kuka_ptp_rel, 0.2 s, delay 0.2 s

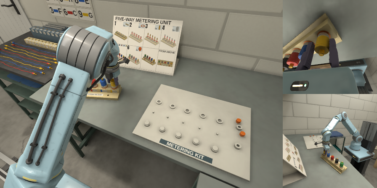R joints 15 43 38 90 -49 66 -160, 612 89 76, 2 0 -100, -8 -100 0, 37. Torso joints 446. Base. Camera 118 -313 599, 63 33 -70, 42 -91 -5

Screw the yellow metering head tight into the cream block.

GRIP(19.8)
